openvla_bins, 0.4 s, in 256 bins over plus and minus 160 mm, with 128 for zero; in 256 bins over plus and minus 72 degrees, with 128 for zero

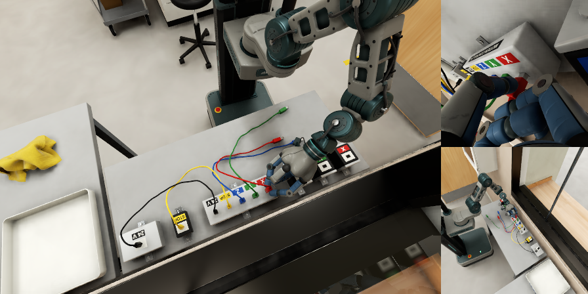R 157 121 639, -57 66 50, 48 75 -45, 8, tips 0 -7 157, -17 0 122, 0 20 160, 23 0 93. Base. Camera 717, -4 -38 -92

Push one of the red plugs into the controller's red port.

127 131 135 128 128 128 0 128 128 128 128 128 128 128 128 128 128 128 128 128 128 128
